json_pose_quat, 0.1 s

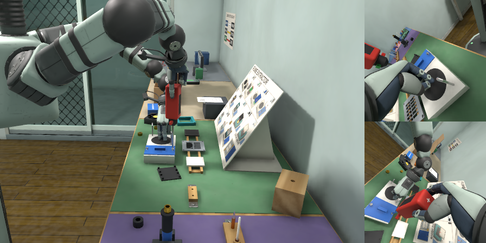R 457 -170 231, -2 2 -100, 72 69 0, 35, tips 13 14 105, 21 61 106, 7 62 105, -8 36 46. L 462 -81 41, 1 -1 -100, 53 85 0, 0, tips 11 -38 100, 21 -38 104, 3 -42 104, -9 -35 50. Base. Camera -9 -966 495, 49 79 -36, 85 -52 3
{"right": {"position": [0.457, -0.170, 0.231], "rotation": [0.011, -0.394, -0.919, -0.004], "gripper": 0.035, "thumb": [0.013, 0.014, 0.105], "index": [0.021, 0.061, 0.106], "middle": [0.007, 0.062, 0.105], "ring": [-0.008, 0.036, 0.046]}, "left": {"position": [0.462, -0.081, 0.041], "rotation": [0.007, 0.274, 0.962, -0.002], "gripper": 0.000, "thumb": [0.011, -0.038, 0.100], "index": [0.021, -0.038, 0.104], "middle": [0.003, -0.042, 0.104], "ring": [-0.009, -0.035, 0.050]}, "base": [0.000, 0.000, 0.000]}

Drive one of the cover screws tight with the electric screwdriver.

{"right": {"position": [0.456, -0.171, 0.223], "rotation": [0.015, -0.394, -0.919, -0.001], "gripper": 0.020, "thumb": [0.021, 0.058, 0.085], "index": [0.017, 0.038, 0.097], "middle": [0.004, 0.040, 0.096]}, "left": {"position": [0.461, -0.077, 0.031], "rotation": [0.002, 0.272, 0.962, 0.003], "thumb": [0.010, -0.038, 0.100], "index": [0.023, -0.042, 0.105], "middle": [0.002, -0.046, 0.106]}}
